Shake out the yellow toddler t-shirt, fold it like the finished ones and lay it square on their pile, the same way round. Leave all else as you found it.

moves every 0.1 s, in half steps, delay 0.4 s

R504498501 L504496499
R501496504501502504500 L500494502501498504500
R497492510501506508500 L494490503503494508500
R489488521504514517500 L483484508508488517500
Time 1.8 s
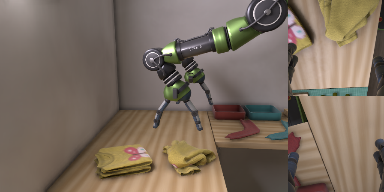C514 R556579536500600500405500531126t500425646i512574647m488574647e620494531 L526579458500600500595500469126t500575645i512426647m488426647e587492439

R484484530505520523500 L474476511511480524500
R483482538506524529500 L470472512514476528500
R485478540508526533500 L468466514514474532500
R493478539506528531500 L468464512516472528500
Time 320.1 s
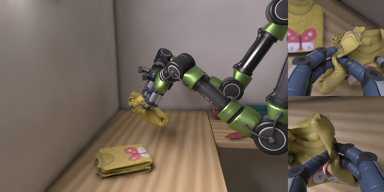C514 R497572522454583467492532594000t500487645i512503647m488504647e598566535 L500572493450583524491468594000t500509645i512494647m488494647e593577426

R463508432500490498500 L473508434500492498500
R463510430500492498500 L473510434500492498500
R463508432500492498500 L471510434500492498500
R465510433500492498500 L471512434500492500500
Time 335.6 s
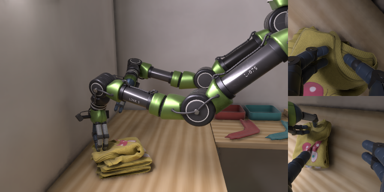C514 R472579522465580451478544587089t500446646i512552647m488553647e571554541 L455605475502597475452523585025t500522646i512480647m488480647e543559442

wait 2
L504498497t500495500i500505500m500505500
L505498495
L505498493t500495500i500505500m500505500
L505498493t500495500i500505500m500506500
L507498493t500495500i500505500m500505500
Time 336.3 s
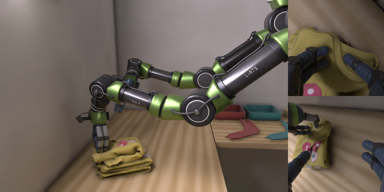C514 R472579522465580451478544587089t500446646i512552647m488553647e571554541 L455606475502597476452522585025t500521646i512480647m488480647e543560442

L507498493t500495500i500505500m500506500
L507498491t500494500i500505500m500506500
L505498491t500494500i500505500m500506500
L505498493t500494500i500505500m500506500
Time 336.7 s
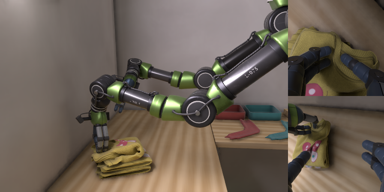C514 R472579522465580451478544587089t500446646i512552647m488553647e571554541 L456606474502597476452522585014t500516646i512485647m488485647e543560441

L505498493t500494500i500505500m500506500
Lt500494499i500506499m500507499
Lt500494499i500506500m500508499
Lt500497499i500505500
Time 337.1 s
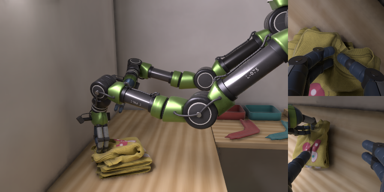C514 R472579522465580451478544587089t500446646i512552647m488553647e571554541 L457606473502597476452522585001t500509646i512491647m488491647e544561441

Lt500486493i500508496m500513494
Lt500474485i500517490m500522488
Lt500467478i500522486m500528483
hold
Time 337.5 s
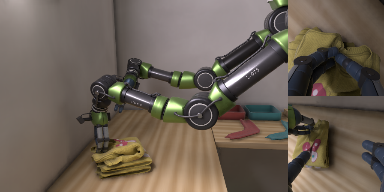C514 R472579522465580451478544587089t500446646i512552647m488553647e571554541 L457606472502597476452522585000t500507647i512497647m488494649e544562440

hold
Li500518489
hold
hold
L502494498
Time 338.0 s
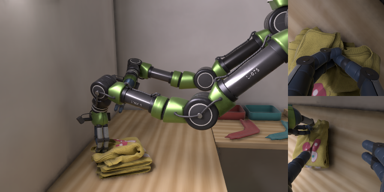C514 R472579522465580451478544587089t500446646i512552647m488553647e571554541 L457606472502597476452522585000t500503645i512501645m488494649e544562440

L504490497
L505482493
L506478489
L506476485
L508480483500500502500
L511484481502502502500
L511488479503502504500
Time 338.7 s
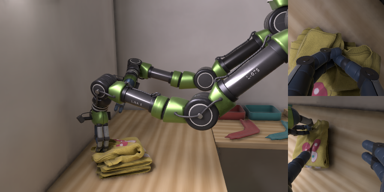C514 R472579522465580451478544587089t500446646i512552647m488553647e571554541 L457604471502597476452522585000t500503645i512501645m488494649e545562440

L511490475505504507500
L514492474505504507500
L514494472505504507500
L514494470505504507500
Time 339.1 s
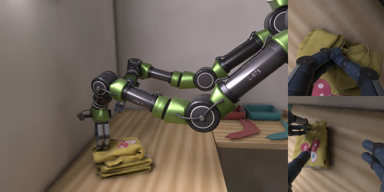C514 R472579522465580451478544587089t500446646i512552647m488553647e571554541 L458601469501597476453521585000t500503645i512501645m488494649e545563439

L514498470505504507500
L514498472507506507500
L514502472507506507500
L512502473509506507500
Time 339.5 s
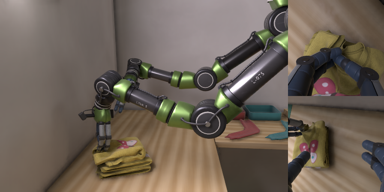C514 R472579522465580451478544587089t500446646i512552647m488553647e571554541 L460600464496598479454517587000t500503645i512501645m488494649e549568435

L514506474509506509500
L513508476511506510500
L511510477509506509500
L510508483507504507500
